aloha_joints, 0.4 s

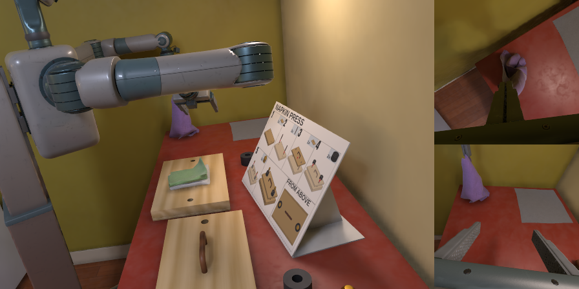R joints 90 37 -103 136 -149 54 -108, 546 16 216, 52 59 -62, 75 -66 0, 109. L joints 97 57 -95 96 91 -89 75, 628 406 218, 5 3 -100, 60 -80 1, 2. Torso joints 747. Base. Camera -67 -1121 565, 47 81 -36, 83 -54 -14
[1.698, 1.000, -1.659, 1.674, 1.588, -1.561, 1.313, 0.02, 1.577, 0.638, -1.801, 2.371, -2.593, 0.946, -1.887, 0.85, 0.747, 0.000, 0.000, 0.000]

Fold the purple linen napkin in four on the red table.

[1.776, 0.934, -1.608, 1.634, 1.676, -1.678, 1.400, 0.00, 1.577, 0.638, -1.801, 2.371, -2.593, 0.946, -1.887, 0.85, 0.747, 0.000, 0.000, 0.000]
